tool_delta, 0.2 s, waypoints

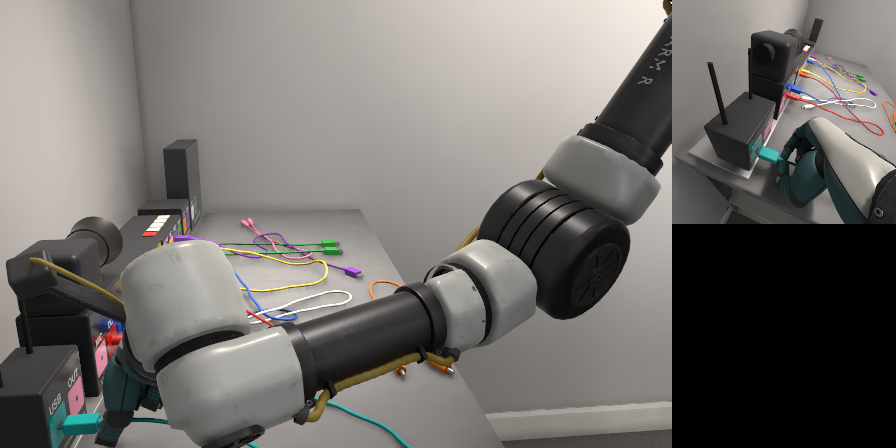R -210 316 434, -42 91 -3, -12 -2 99, 0, tips 17 37 106, 19 52 108, 7 45 63, -10 43 56, -22 41 51. Base. Camera 1132, 0 26 96, 100 0 0

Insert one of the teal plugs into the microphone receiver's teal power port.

R501501500t502514492i503487491m500500500r500499500l500500500 B500500500
